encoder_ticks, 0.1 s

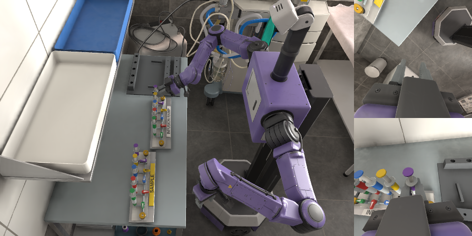R joints 69 58 96 126 -144 -71 95, 563 -142 107, 85 16 -50, 19 -98 0, 15. L joints 131 103 66 123 -37 -137 15, 357 441 162, 0 0 -100, -86 -52 0, 38. Torso joints 768. Camera 496 864 1159, -3 -63 -78, -100 0 4
2829,2705,3136,3485,413,1238,3134,15,3535,3217,2794,3447,1627,491,2219,38,768

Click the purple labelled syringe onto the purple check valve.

2830,2706,3136,3487,415,1236,3134,27,3535,3219,2794,3448,1625,491,2218,38,768
